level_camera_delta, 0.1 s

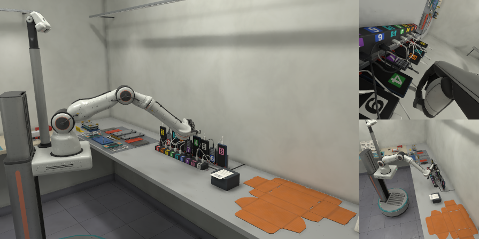R 120 559 1945, 74 20 64, -65 0 76, 0, tips 25 57 155, 27 76 157, 9 62 106, -14 57 94, -30 56 84. Base. Camera 1538, 0 24 97, 100 1 0

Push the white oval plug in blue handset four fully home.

R500500500t500504497i501493497m500499496r500500497l500500497 B500500500
